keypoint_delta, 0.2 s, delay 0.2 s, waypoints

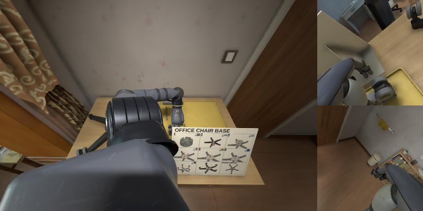R 490 237 -245, 0 100 0, 95 0 32, 96, tips 15 -12 123, 21 106 124, 4 106 125, -13 107 122, -28 104 102. L 97 667 420, 0 100 0, 1 0 100, 62, tips 15 -8 124, 24 -85 125, 6 -85 125, -10 -40 66, -21 -39 59. Base. Head 72 48. Camera 770, 0 74 67, 100 0 0

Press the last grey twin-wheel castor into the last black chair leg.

R501500501t500500500 L501534501499500504499500495t500500500m501499500r500500500l499500499 B500500501
